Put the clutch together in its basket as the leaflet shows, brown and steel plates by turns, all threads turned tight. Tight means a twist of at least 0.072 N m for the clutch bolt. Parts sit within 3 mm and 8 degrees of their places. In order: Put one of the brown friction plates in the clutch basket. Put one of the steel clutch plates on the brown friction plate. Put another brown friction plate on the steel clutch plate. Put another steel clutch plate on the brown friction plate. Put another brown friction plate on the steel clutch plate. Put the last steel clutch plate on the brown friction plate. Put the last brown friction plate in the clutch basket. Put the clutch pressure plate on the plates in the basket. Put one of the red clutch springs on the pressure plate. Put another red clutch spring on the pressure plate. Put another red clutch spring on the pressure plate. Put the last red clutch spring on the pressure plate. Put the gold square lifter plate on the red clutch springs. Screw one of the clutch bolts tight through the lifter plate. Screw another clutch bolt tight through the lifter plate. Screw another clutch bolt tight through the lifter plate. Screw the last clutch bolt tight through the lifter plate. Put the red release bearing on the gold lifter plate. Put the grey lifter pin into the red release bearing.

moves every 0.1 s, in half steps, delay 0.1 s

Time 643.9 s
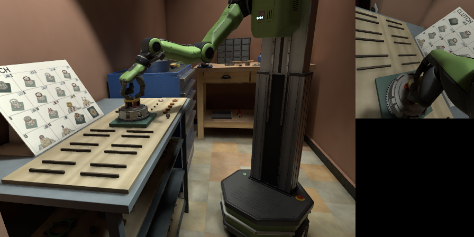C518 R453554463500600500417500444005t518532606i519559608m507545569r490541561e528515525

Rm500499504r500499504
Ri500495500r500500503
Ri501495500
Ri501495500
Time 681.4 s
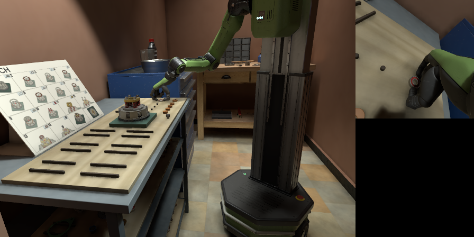C518 R472579553500600501405500532020t517523607i517571608m506543574r490540566e548531598

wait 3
Rt501505500i501495500
hold
Ri501494500
Ri500495500
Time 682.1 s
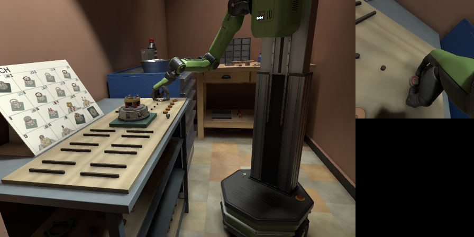C518 R472579553500600500405500532015t517526607i517567608m506543574r490540566e548531598

Rt499499499i500498499
Rt500502498i501496497m500500498r500500498
Rt500506497i501494496m500500497r500500497
Rm500500497r500500497
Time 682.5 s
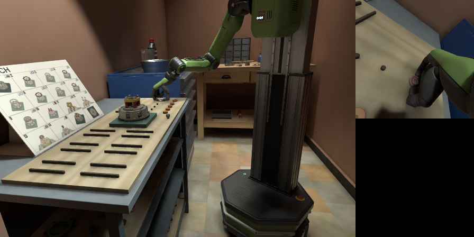C518 R472579553500600500405500532014t517526606i518565608m506543574r490540566e548531598

Rt500508498i501492498m500500497r500500497
Rm500500497r500500497
Rt501507497m500500497r500500497
Rm500500497r500500497
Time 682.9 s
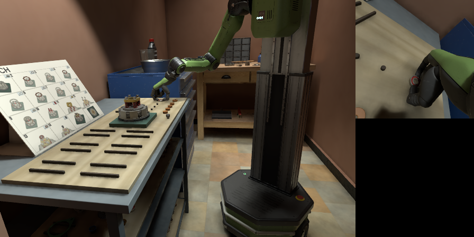C518 R472579553500600500405500532012t517527607i517565608m506544569r490540562e548531598

R500490500500502500500
R500474500501508502500m500500497r500501497
R500446500501516502500
R499420498501524502500
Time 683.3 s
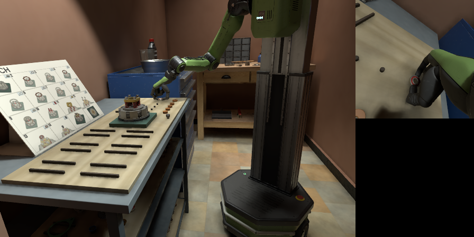C518 R472576553500600501406500535012t518527607i517565608m506544566r490541558e547530598

R499402498503528503500t500507497i502491496m500501498r500501499
R502396499504528502500
R502406499503524500500
R500428500503516500500
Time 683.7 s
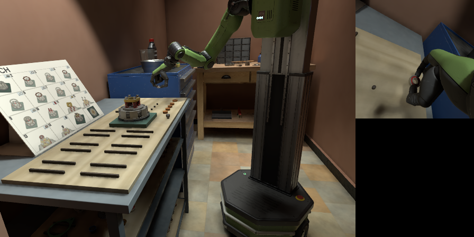C518 R472557553498600502415497552012t518527607i518565608m506544563r490542556e539528595

R500456503503508500500
R501482502
R500496500
hold
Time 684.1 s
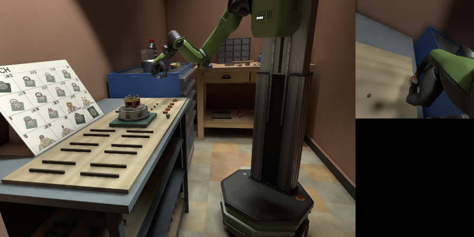C518 R472546553498600504419496558012t518527607i518565608m506545563r490542556e534526593

hold
hold
B501500501
B505500509
B512500524
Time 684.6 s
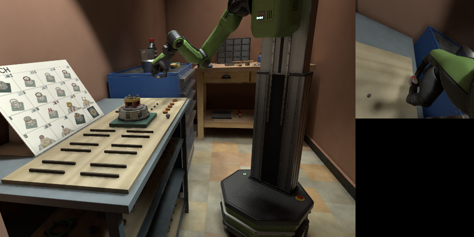C518 R472546553498600504419496558012t518527607i518565608m506545563r490542556e534526592

R499500496 B520501542
B527501556
R496500493 B532502563
B534502567
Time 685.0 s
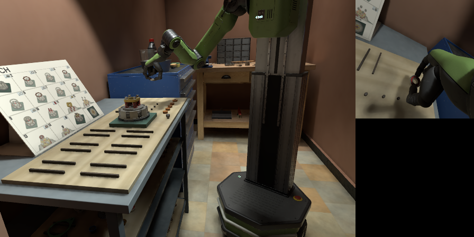C518 R465546526498600503412496547012t518527607i518565608m506545563r490542556e524526577

B533502565
B529502558
B523501546
B516501531
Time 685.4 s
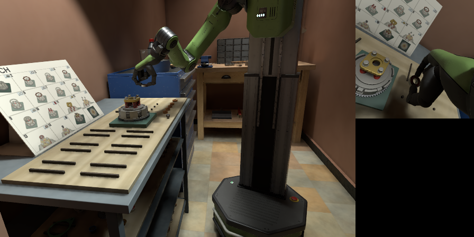C518 R462546486497600503404497529012t518527607i518565608m506545563r490542556e509526547

R502498506 B508500514
hold
hold
hold
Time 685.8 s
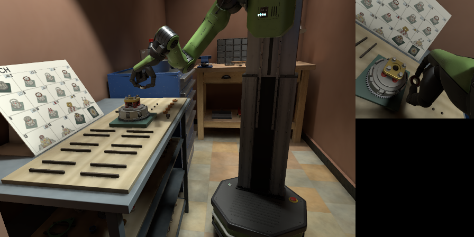C518 R462546478497600503403496526012t518527607i518565608m506545563r490542556e506526537

hold
hold
R500500500
hold
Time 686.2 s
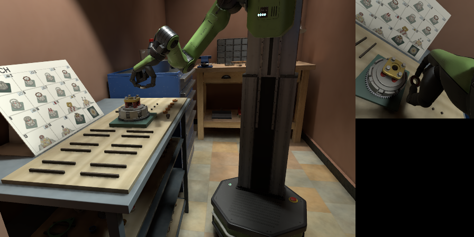C518 R462546478497600503403496526012t518527607i518565608m506545563r490542556e506526538

hold
hold
R484500485500496500500
R468500469499494498500
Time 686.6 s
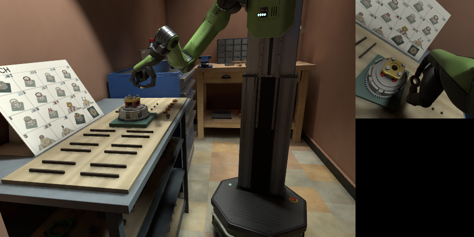C518 R462546478497600503403496525012t518527607i518565608m506545563r490542556e506526538

R455504457497490497500
R451508452497488497500
R465516464499490498500
R482522481499494498500
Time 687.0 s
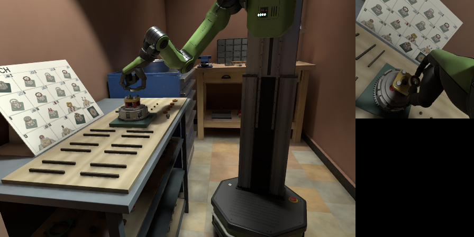C518 R452547469499600502402499518012t518527607i518565608m506545563r490542556e505525530

R493516495
hold
hold
hold
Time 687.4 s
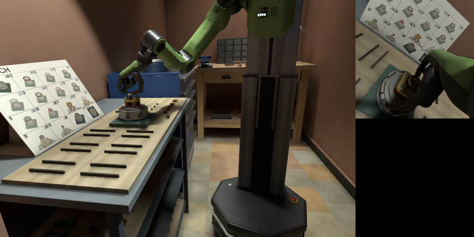C518 R451550468500600501401499517012t518527607i518565608m506545563r490542556e505525528

R502502499500498500500
R502506499
R501514502500498500500
R501518502500496500500
R500518500
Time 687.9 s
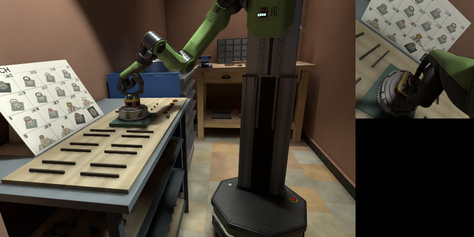C518 R451552468500600501401499515012t518527607i518565608m506545563r490542556e505526528

R502514499
R502508499500498500500
hold
R500504500500500500500
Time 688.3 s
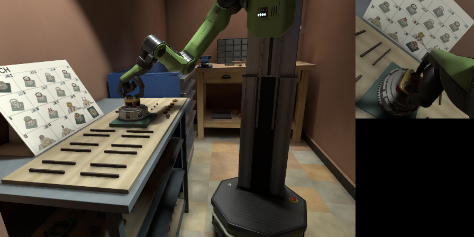C518 R451554468499600501401499513012t518528607i518565608m506545563r490542556e506526529

hold
R500500500
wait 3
Rt501506498i501493497r500501500
Rt500502499i500497499
Rt500499500i500501500r500499500
Rt500498500i500502500r500499500
Rt500496500i500503500
Rt500496500i500503500
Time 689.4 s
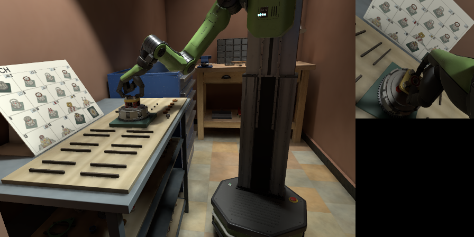C518 R451554468499600501401499513015t518526607i518567608m506545563r490542556e506526529

Rt500498500i500503500
hold
Ri499502500
R500496500500502500500
R500492500500504500500
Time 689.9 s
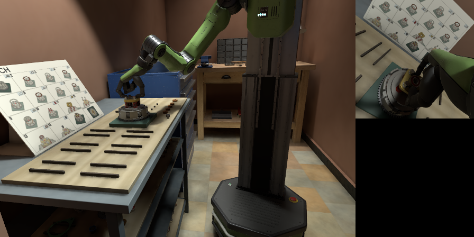C518 R451554468499600501401499513019t518523607i518570608m506545563r490542556e506526529

R500488500500504500500m500499503r500499502
R500488500500504500500t499500500m500500506r500499505
R500490500m500499507r500499506
Ri500499500m500500506r500499506
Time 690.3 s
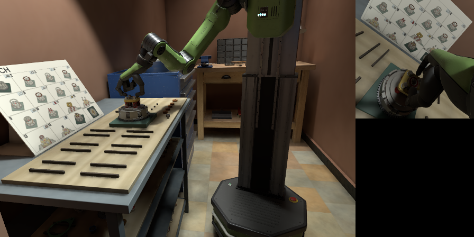C518 R451552468500600501401500516019t517523607i517571608m506544566r490541558e506526529

Rm500500505r500499505
hold
Rt500503500i500497500m500500502r500500502
Rt501511499i501489500
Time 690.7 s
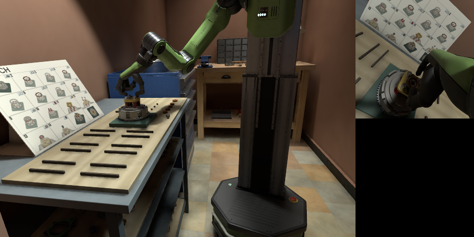C518 R451552468500600501401500517019t517523607i517570608m506544573r490540565e505526528

Rt501512499i502488500
Ri501495500
Rt500505500i500497500
Rt499495499i500496498r500500499
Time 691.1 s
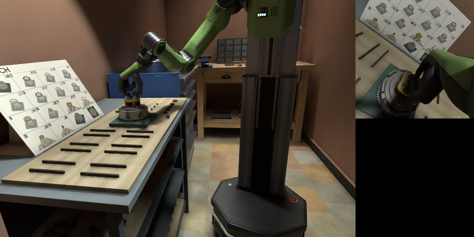C518 R451552468500600501401500517002t518534606i519559608m506544574r490540566e505526528

Rt500494500i500498500r500501500
Rt500500501r500501500
Rt500503501r500500501
Rt500504500
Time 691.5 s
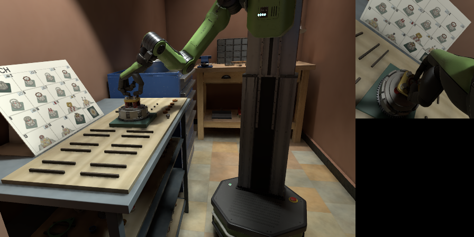C518 R451552468500600501401500516004t517532606i518557608m506544574r490541566e505526528

Rt501502498i501497498r500499500
Rt501508495i502491495m500500497r500500497
Rt500499500i500499500m500500501r500500499
Rt500499502i499504502m500500501r500500501
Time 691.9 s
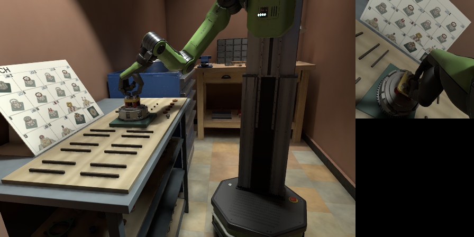C518 R451552468500600501401500516000t518537605i520554606m506544573r490540566e505526528

hold
hold
hold
R500504500
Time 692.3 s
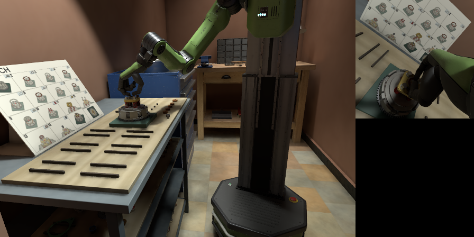C518 R451552468500600501401500516000t518536606i519557608m506544574r490540566e505526528

R500510500
R500516500500498500500
R502518499
R503522500502498499500
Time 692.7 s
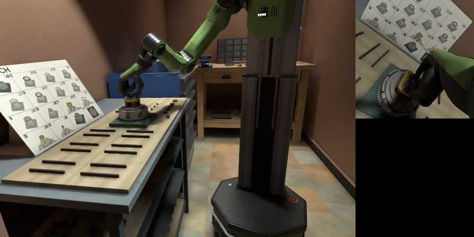C518 R451553468499600500401499515000t518537606i519557606m506544574r490540566e506526529

R501526502502498499500i499502502
R498526501t500502500i500498500m500500499r500500499
Rt501506498i501495499m500500497r500500497
Rt501510496i501491497
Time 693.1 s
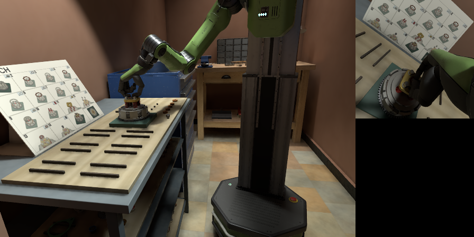C518 R451554468499600499401499514000t518538604i519557605m506544574r490540566e506526529

Rt502510495i502491496m500500497r500500497
Rt501506498i501494500m500500497r500500497
R503522503t500504499i500496501m500500497r500500497
R503526503t499494504i498504505m500500504r500500504
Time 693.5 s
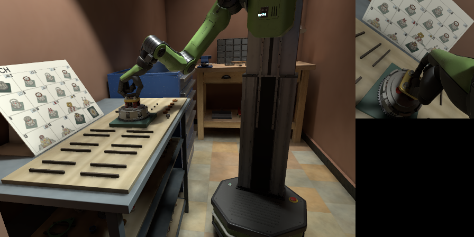C518 R450554468499600499401499514000t519543603i520554603m507544569r490540562e506526529

R501530504i498505506
R496502498500500500500i498505507
Rt499494504i497506507
R497508500502500499500t500495503i498505506
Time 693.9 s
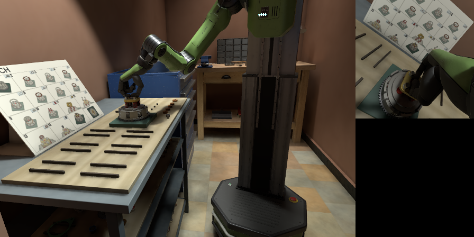C518 R450553467498600498401498514000t518538606i519556607m507544574r490540566e506526529

Rt500498501i498505504
Ri498505504
R498504501503502497500t500492500i497513503
R497488503503504497500t499483501i496521502
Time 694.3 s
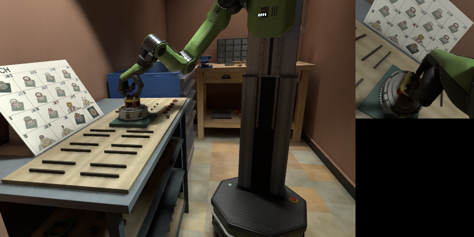C518 R450553467498600498401498514000t518536607i518557608m507544574r490540566e506526529

R497474503503504497500t499487501i496522501
R500466500503504497500t499495499i499507498
R502472499502504499500t500501499i501496498
R500486500i501493498
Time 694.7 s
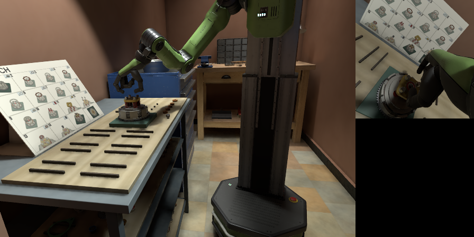C518 R450548467500600501402499517023t517523607i516577609m507544574r490540566e504525527

Ri501495499
hold
hold
R524500503500496500500
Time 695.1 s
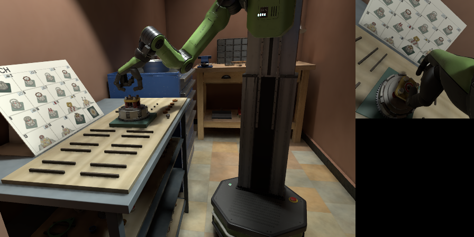C518 R450547467499600501402499518019t517524607i517571608m507544574r490540566e504524526

R550500510500492500500t500504499i501494498m500500499r500500499
R571502516500488500500t500501500i500498500m500500501r499500500
R584502518502482499500t500503498i501495498m499500500r500500499
R589508519502476499500t501511496i502488495m500500497r500500497
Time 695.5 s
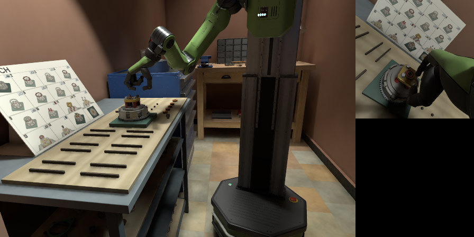C518 R461547470499600501401499511015t517526606i517567607m506544574r490540566e507527531

R587518516500472497500t500500501i499501501m500500501r500500501
R574536513500470497500m500500502
R560550512500470497500m500500502r500500502
R545562509499470498500i500503500
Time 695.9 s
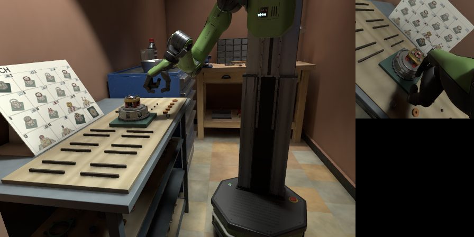C518 R478553473500600501401500490013t517528606i517567608m506544574r490540566e515531542

R532566504499472498500t500499500i500501500
R521558500499478498500
R510544499499484498500
R504526499
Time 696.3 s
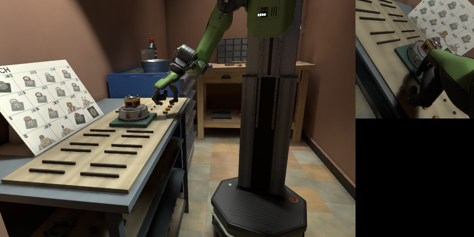C518 R484565474500600501404501471015t517526607i517568608m506544574r490540566e524533552

hold
R500500500500500500500
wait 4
R499498498
hold
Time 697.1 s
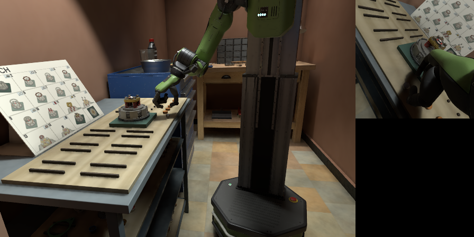C518 R484567474501600501405501469015t517526607i517568608m506544574r490540566e525533553

hold
hold
R500522497500492500500
R502544496500484500500
R503548497498484501500
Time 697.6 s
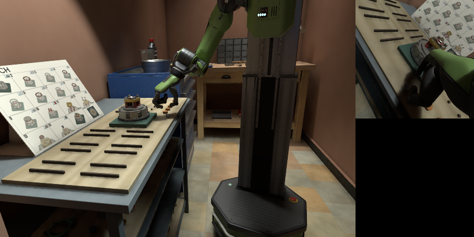C518 R484569474500600501406501467015t517526607i517568608m506544574r490540566e525534553

R502536499498488501500
R500520500
hold
R502502499500500500500
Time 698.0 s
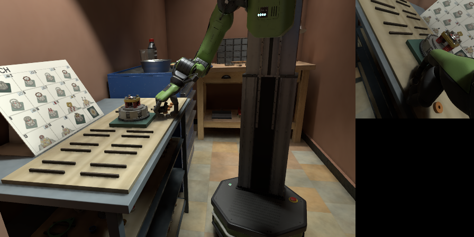C518 R484577474500600500409500459015t517526607i517568608m506544574r490540566e528534555

R502500499
Rt500504500i500496500
Rt500505500i500495500
Ri501495500
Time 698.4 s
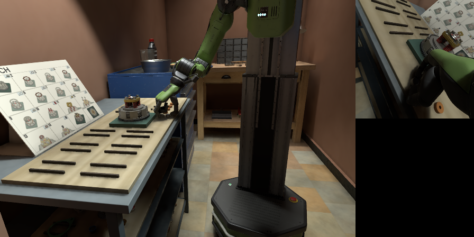C518 R484577473500600500409500459012t517528607i517566608m506543574r490540566e528534555

Ri501495500
Ri501495500
Rt500502500i500495500
Rt501499499i500499499
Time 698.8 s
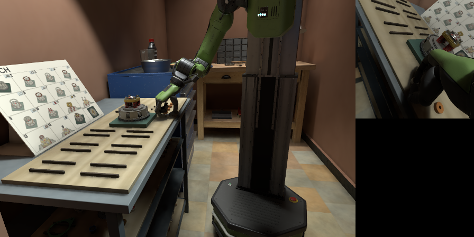C518 R484577473500600500409500459006t517531607i518560608m506543574r490540566e528534555

Rt501502498i500498498m500500499r500500499
Rt501505497i501495497m500500497r500500497
Rt500506497i501494497
Rm500500497r500500497
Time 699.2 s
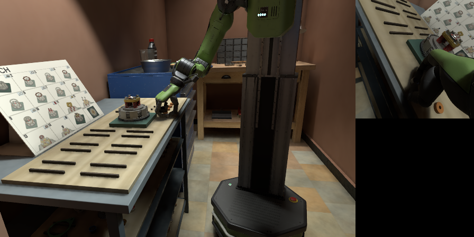C518 R484577473500600500409500459004t518532606i518559607m506544572r490540564e528534555

Rt500506498i501493498m500500497r500500497
Ri501493497m500500497
Rm500500497r500500497
R500496500
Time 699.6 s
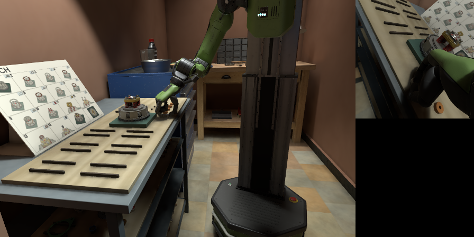C518 R484577473500600500409500459004t518532606i518559608m507544569r490540561e528534555

R500482500500504500500m500500497r500501497
R497464500500512500500
R490440498500520500500m500500497r500501498
R485420497500528500500
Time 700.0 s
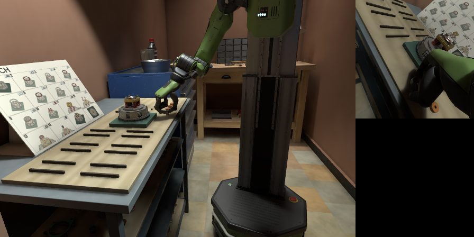C518 R484571474500600500407500464004t518533606i518559608m507544565r490541558e527534554

R481412496500532500500
R475414495501534502500t500506497m500501499r500501499
R466420494501534502500
R455432493501534502500
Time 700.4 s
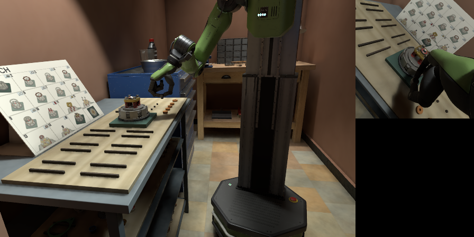C518 R479553473499600500401499488004t517533606i518559608m507544563r490542556e519532545

R434456490503534500500
R413478487502534499500
R403492485500528500500
R407500487500522500500
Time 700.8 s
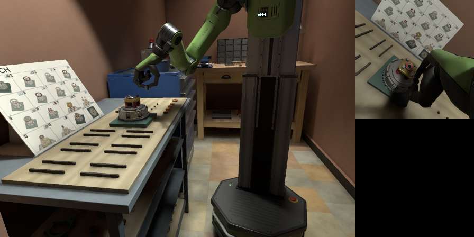C518 R464545470500600501401500513004t517533606i518559608m507545563r490542556e509528533

R430510491498514501500
R456516495498508501500
R482512500
R496504501
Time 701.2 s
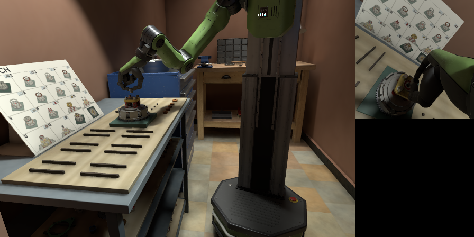C518 R451547468501600500403501523004t517533606i518559608m507545563r490542556e504524526

hold
hold
R500502500
R501508502500498500500
R503516500500496500500
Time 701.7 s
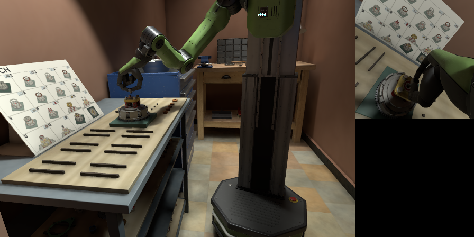C518 R450547468500600500403500522004t517533606i518559608m507545563r490542556e504525527

R503520500500496500500
R500520500500496500500
R500516500
R500508500500498500500
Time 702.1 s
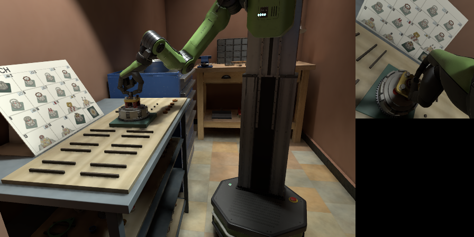C518 R451551468500600500402500520004t517533606i518559608m507545563r490542556e505525528

hold
R500500500
hold
Rt500504498i501494498r500501500
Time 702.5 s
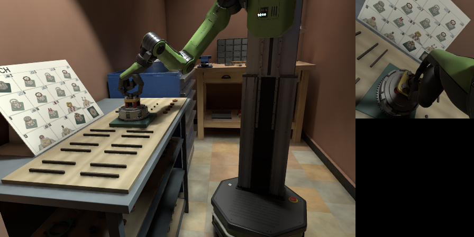C518 R451552468500600500402500519004t517533606i518559608m507545563r490542556e505526528

Rt500501499i500498499r500501500
Rt500499500i500501500r500499500
Rt500498500i500502500r500499500
Rt500496501i500503500
